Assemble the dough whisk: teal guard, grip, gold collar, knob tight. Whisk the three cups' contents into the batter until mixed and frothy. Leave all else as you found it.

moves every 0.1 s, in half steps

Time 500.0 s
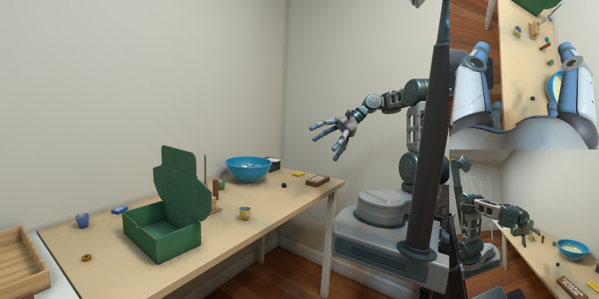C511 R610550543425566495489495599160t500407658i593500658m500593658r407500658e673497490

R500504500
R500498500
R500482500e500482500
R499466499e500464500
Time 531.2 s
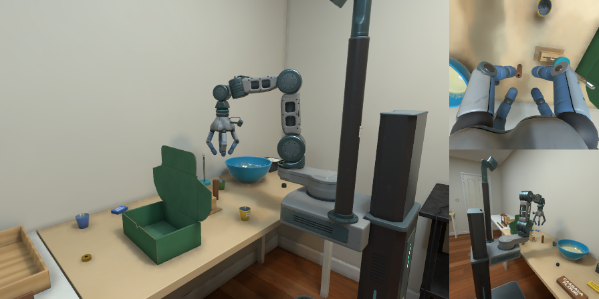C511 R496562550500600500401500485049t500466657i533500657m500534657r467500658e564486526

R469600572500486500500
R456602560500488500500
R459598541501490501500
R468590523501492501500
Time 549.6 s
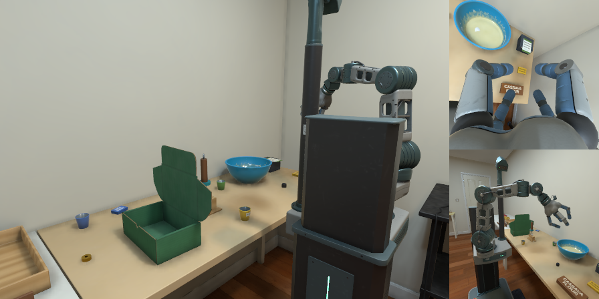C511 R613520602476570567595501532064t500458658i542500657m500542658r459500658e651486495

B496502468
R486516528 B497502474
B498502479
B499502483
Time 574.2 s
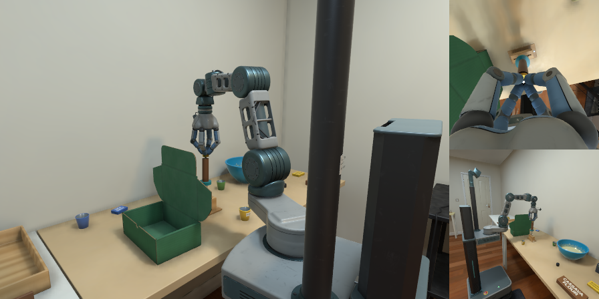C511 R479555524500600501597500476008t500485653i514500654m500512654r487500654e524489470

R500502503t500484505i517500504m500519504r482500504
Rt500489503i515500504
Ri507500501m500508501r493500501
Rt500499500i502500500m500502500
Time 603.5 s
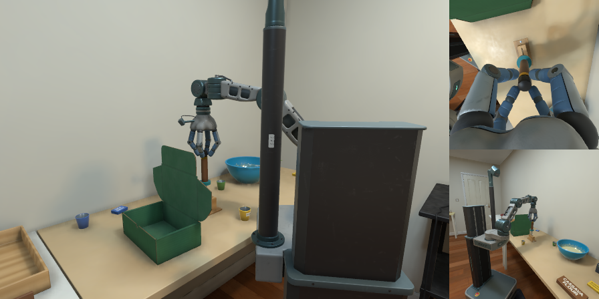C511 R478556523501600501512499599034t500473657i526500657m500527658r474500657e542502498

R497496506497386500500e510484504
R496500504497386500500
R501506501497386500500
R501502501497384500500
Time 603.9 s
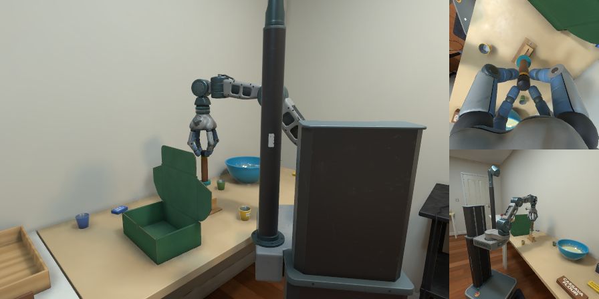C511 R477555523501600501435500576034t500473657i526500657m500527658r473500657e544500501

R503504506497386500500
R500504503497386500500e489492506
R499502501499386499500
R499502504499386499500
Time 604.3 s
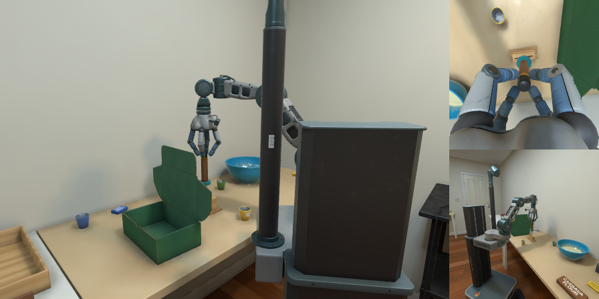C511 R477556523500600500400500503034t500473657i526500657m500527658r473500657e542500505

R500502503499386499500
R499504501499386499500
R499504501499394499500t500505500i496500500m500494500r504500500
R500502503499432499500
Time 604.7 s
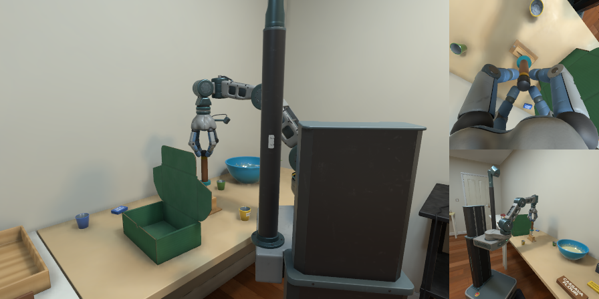C511 R477556523500600500429500430032t500474657i526500657m500526658r474500657e539501507

R500502503500482500500t500505500i496500500r504500500
R500502503500542500500t500504500i496500500m500496499r504500500
R500502503500586500500t500501500i499500500r501500500
R500502503500608500500t500507496i489500495m500486494r512500495
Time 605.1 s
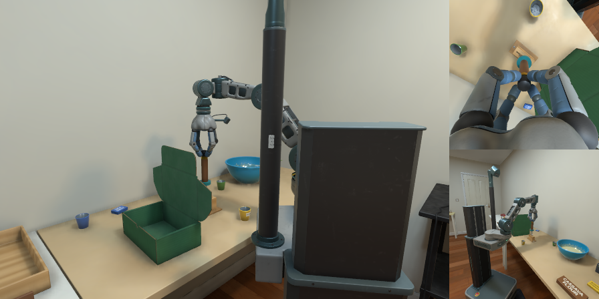C511 R478556523501600500417500444024t500479658i522500657m500521658r478500657e540500506

R500502503500614500500t500514492i479500488m500476487r521500488
R499500504500614500500t500515491i478500487m500476486r522500487
R497498503500614500500t500514493i481500489m500478487r520500489
R497498503501612501500i480500489m500477487r520500489
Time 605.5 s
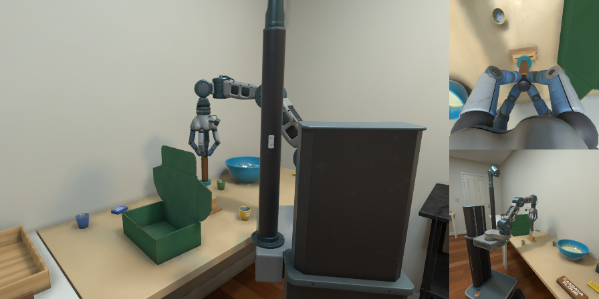C511 R478556523501600500403501523020t500480656i519500656m500519657r480500656e543500504

R497496503501612501500t500515492i478500487m500475485r522500487
R499494504500612500500
R496494504500612500500
R493496505500612503500
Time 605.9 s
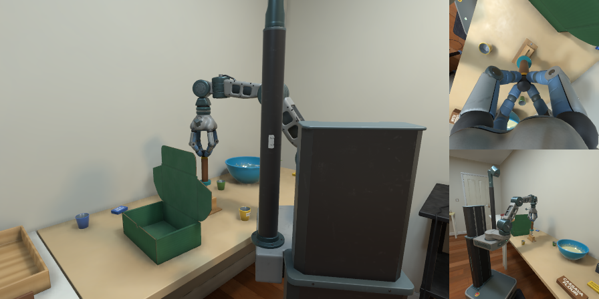C511 R477556523500600500450500587020t500480656i519500656m500519657r480500656e544498501

R500506500500614500500e496504469
R501504501499614499500
R502506507497614500500i477500487m500474485r523500487
R499504504500612503500
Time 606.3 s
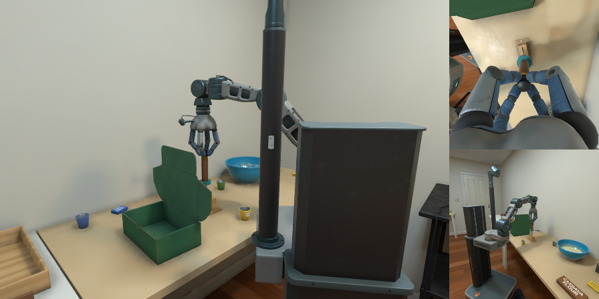C511 R478556523502600500529500596020t500480656i519500656m500519657r480500656e542503499

R497504500501612501500
R497504500501612501500
R500506503501612501500
R501506501500612500500
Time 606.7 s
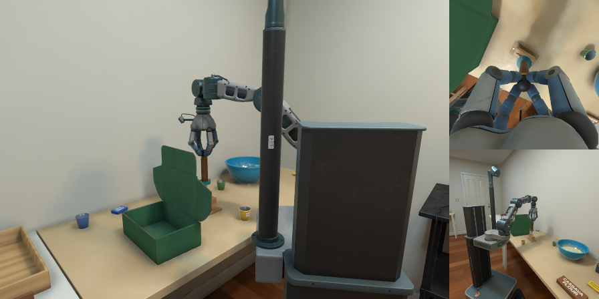C511 R477556523500600500590500544020t500480656i519500656m500519657r480500656e539503497

R500504500500614500500
R500504500501614499500
R501504501501612499500
R500504503500612500500
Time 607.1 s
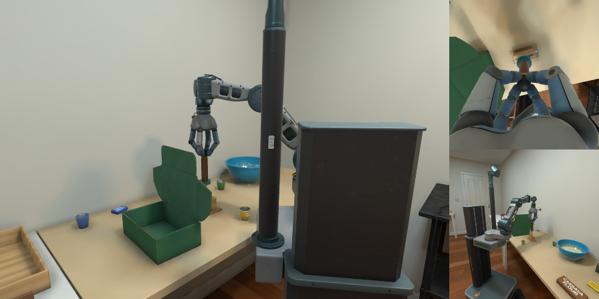C511 R478556523500600500594500465020t500480656i519500656m500519657r480500656e533502496

R500506503500604500500e485484481
R499506501501566499500
R500504500501526499500
hold
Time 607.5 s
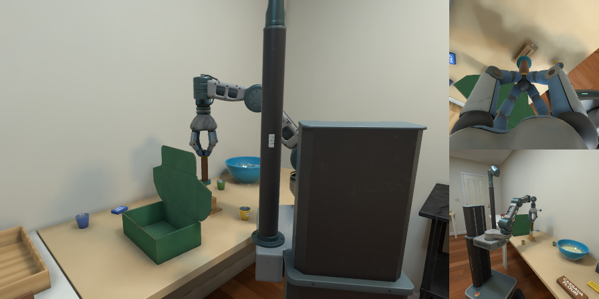C511 R478556523500600500565500424020t500480656i519500656m500519657r480500656e531502495

hold
hold
Rt500508496i488500494m500486493r512500494
R500504503499490501500t500499500i499500500m500499500r499500500
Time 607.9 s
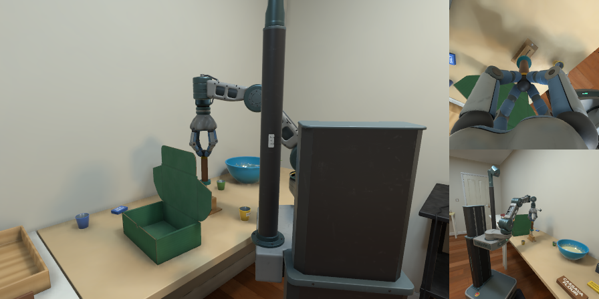C511 R477556523501600500565500424020t500480656i520500656m500519657r480500656e530501495

R500504503499452501500t500498500i502500500m500502500r498500500
R500502503500412500500t500497500i504500500m500504500r497500500
R500502503500390500500
R499504501499384501500
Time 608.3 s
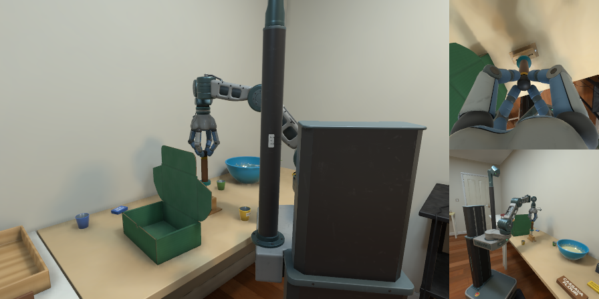C511 R477556523501600500597499477028t500476656i523500656m500523657r477500657e534501496

R500506503499384501500
R501504501499386501500t500499500i501500500m500503500r498500500
R500504500499386501500t500498501i502500501
R499506501499386501500t500498501i502500501r497500501
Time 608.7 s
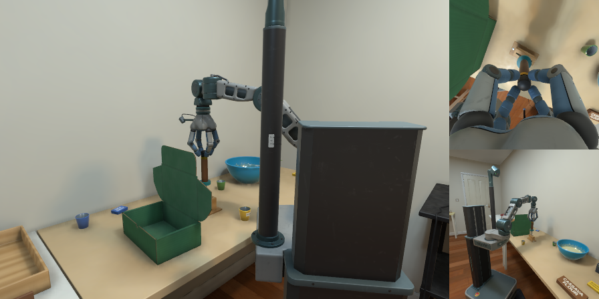C511 R477556523501600500582499557031t500475657i525500657m500526657r475500657e539502497

R500508503500386500500t500498501i502500501
R500508503500386500500
R500506500499386501500m500501500
R500502503496386502500t500499500i501500500e520478496
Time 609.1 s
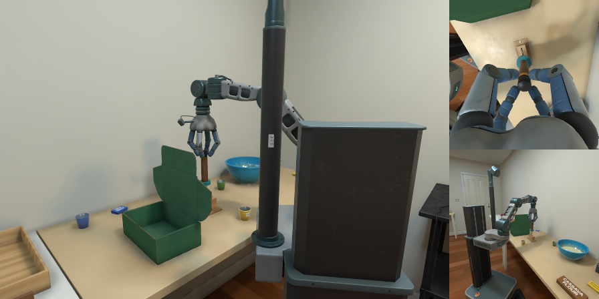C511 R477556523501600501514499599034t500474657i526500657m500527657r474500657e542502498

R500496506497386500500e513488506
R497498506497386500500
R499502501497386500500
R500502503497386500500
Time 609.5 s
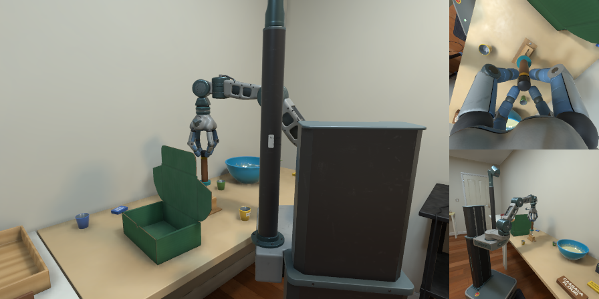C511 R477556523500600501436500577035t500473657i527500657m500527657r474500657e544500501

R502504504497386500500
R499504504497386500500
R499502501499386499500
R500500503499386499500
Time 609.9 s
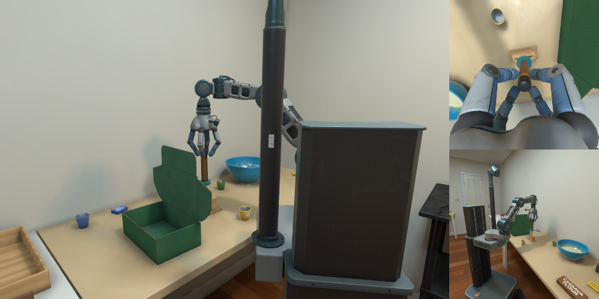C511 R478556523500600500400500505035t500473657i527500657m500527657r474500657e543500504

R499502504500386500500
R499504504499386501500
R500502503499386499500
R499502501499394499500t500505500i496500500m500495500r505500500
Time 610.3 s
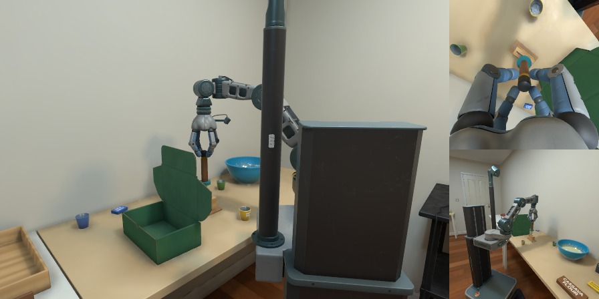C511 R478556523500600500429500430035t500473657i527500657m500527657r474500657e540501507

R499502501500432500500
R500502503500482500500t500505500i496500500r505500500
R500502503500542500500t500504500i496500500m500495500r504500500
R499502501499588499500t500501500i498500500m500499500r501500500
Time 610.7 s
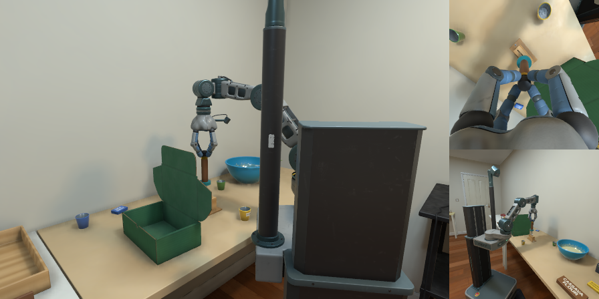C511 R477556523500600500428500430024t500479658i522500657m500522658r479500658e539501508

R500502503499610499500t500506497i491500496m500490496r510500496
R500502503500614500500t500512494i482500491m500481490r519500490
R497502503500612500500t500514493i479500489m500478488r522500488
R499500504500612500500t500512494i481500490m500480489r520500489
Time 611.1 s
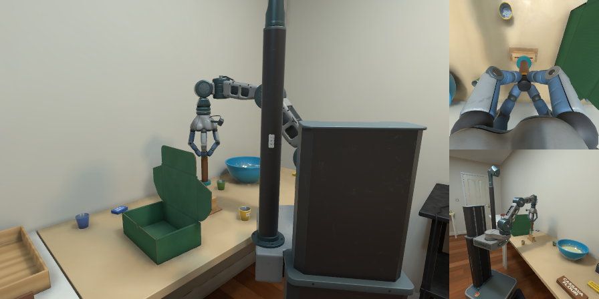C511 R478556523500600499400500504020t500481656i520500656m500520657r481500657e542500505

R499498504501612499500m500481490r519500490
R499498504503612500500i482500490
R497496503501614501500
R497494503501614501500
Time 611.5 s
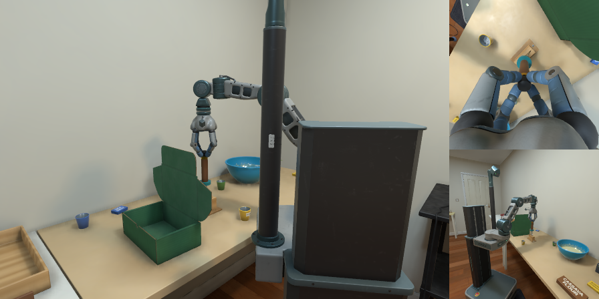C511 R478556523500600500435500576020t500481656i520500656m500520657r481500657e544500502

R496496504500612500500
R479480502501608511500e497496468
R500506500499612501500e491498468
R506512503496614496500
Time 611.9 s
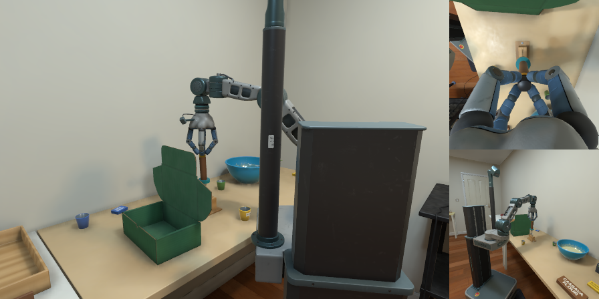C511 R477556522501600501510499600020t500481656i520500656m500520657r481500657e543502499

R513522509496618499500
R500506503500614500500i481500490m500480489r520500489
R501504501500614500500e496474478
R500504503500612500500
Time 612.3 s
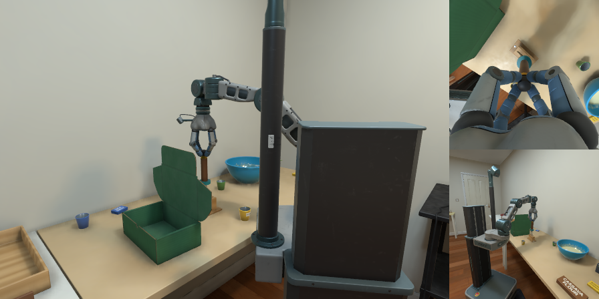C511 R477556523501600500580500560020t500481656i520500656m500520657r481500657e540503498

R503506503500612500500
R500504500501612499500
R499506501501612499500
R500506503501614499500
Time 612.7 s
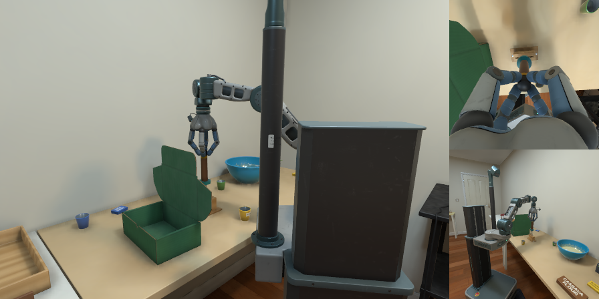C511 R477556523500600500599500483020t500481656i520500656m500520657r481500657e536502496

R501506501500614500500
R500504500500606500500
R500504500501566499500
R501504501501526499500
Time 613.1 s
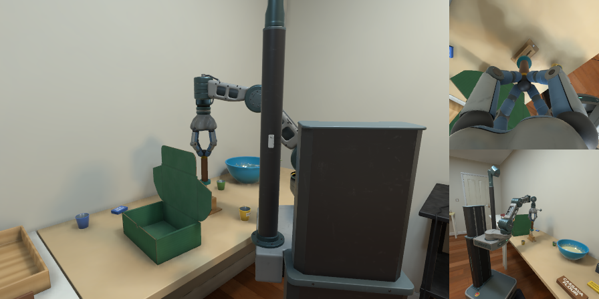C511 R477556523500600500571500430020t500481656i520500656m500520657r481500657e531502496

hold
R500504503
hold
R499506501t500510495i485500492m500484491r516500491
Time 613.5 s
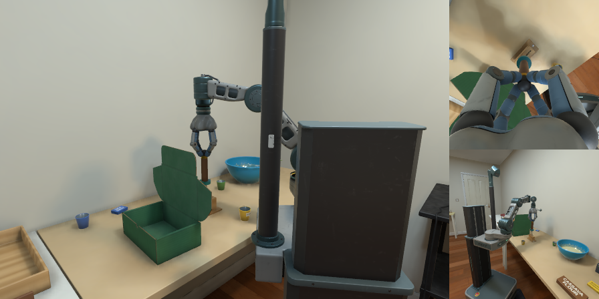C511 R477556523500600500571500429020t500481656i520500656m500520657r481500657e531502495

Rt500504498i494500497m500494497r506500497
R500504503500492500500t500499500i501500500m500501500r499500500
R500502503499456501500t500497500i503500500m500503500r497500500
R501504501497414500500t500496500i504500500m500504500r496500500
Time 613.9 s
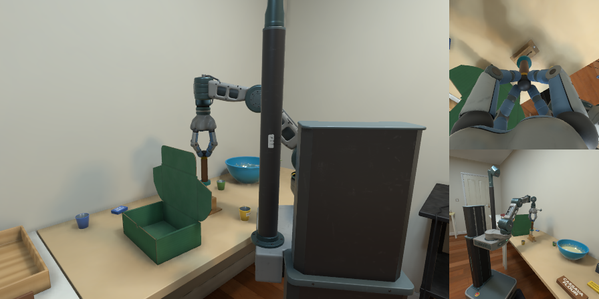C511 R477556523500600500584500445025t500478657i523500657m500522657r478500657e532502496

R501504501500390500500
R499504501500386500500
R499504501499386501500t500498500m500502500r498500500
R500506503499386501500i501500500r498500500
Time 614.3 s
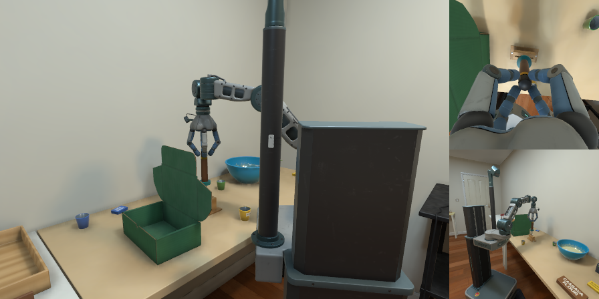C511 R477556523501600500597499525031t500475657i525500657m500525657r475500657e537502496

R500506503499386501500t500498501i501500501
R499506501499386501500i502500501m500501501r498500501
R500506500499386501500
R501506501499386501500
